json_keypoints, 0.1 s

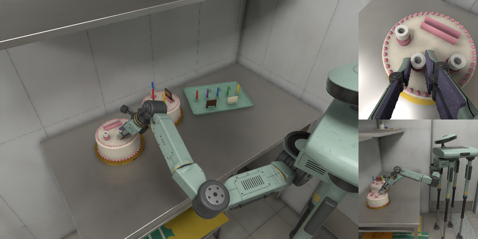R 857 263 122, 64 18 -74, 27 -96 0, 21. Base. Camera 174 712 897, 48 -57 -67, -77 -64 0
{"arm": {"points": [779.2, 241.1, 211.4, 851.0, 283.1, 122.5, 862.2, 243.4, 122.3]}, "base": [0.0, 0.0, 0.000]}

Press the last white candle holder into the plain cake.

{"arm": {"points": [780.6, 241.5, 211.2, 853.9, 272.9, 120.9, 859.3, 253.6, 120.9]}}
